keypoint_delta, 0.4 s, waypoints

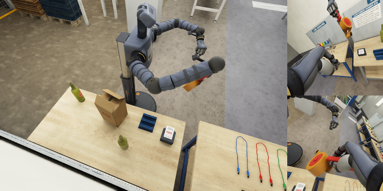R 367 636 571, -7 100 4, 50 0 86, 15, tips 18 31 124, 18 63 125, 5 60 124, -13 54 118, -21 32 94. L 474 805 940, -13 89 -43, -13 41 90, 0, tips 13 -40 122, 23 -47 124, 6 -50 125, -10 -41 61, -22 -40 55. Base. Camera 1320, 1 84 55, 100 -1 0

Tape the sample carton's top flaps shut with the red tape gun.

R498498501509501511495501487t497540479i502475489m500489495r501494497l504498497 L500500501498500501498500500t500497499i501497500m500501499r500500500l500500499 B624500499
